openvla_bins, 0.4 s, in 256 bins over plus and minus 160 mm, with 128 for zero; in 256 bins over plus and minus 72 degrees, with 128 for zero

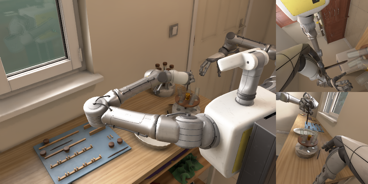R 466 -111 1602, -11 97 20, -97 -6 -23, 104, tips 9 -10 133, 25 112 135, 6 113 135, -11 113 131. L 276 -78 1366, 54 -20 82, -84 -18 52, 0, tips 18 -41 122, 19 -59 124, 7 -48 70, -11 -45 62. Base. Camera 1799, -1 -84 -54

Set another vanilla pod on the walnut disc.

128 128 128 128 128 128 255 128 128 128 128 128 128 128 128 128 128 128 128 135 129 130 130 129 128 0 128 128 128 128 128 128 128 128 128 128 128 128 128 128 128
